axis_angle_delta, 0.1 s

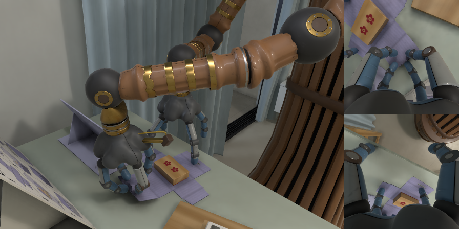R 542 -136 21, -2 -2 -100, 9 100 -2, 180, tips 0 -100 179, 100 0 179, 0 100 179, -100 0 179. L 764 -24 41, -18 -1 -98, -8 100 0, 38, tips 0 28 179, 29 0 179, 0 -29 178, -25 1 177. Camera 1006 492 568, -50 -71 -50, -83 55 4

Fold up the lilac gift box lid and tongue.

right position: -0.4 -0.2 -1.2; rotation: -0.63 0.77 -0.11 4.3; gripper: 16.6; thumb: 0.0 -0.1 0.0; index: 0.0 0.0 0.0; middle: -0.6 -1.0 0.2; ring: 1.5 0.4 0.3
left position: -0.4 0.0 -0.1; rotation: 0.08 -0.99 -0.09 0.3; gripper: 3.8; thumb: 0.0 0.0 0.0; index: 0.0 0.0 0.1; middle: 0.0 0.0 0.0; ring: -0.3 -0.1 0.1
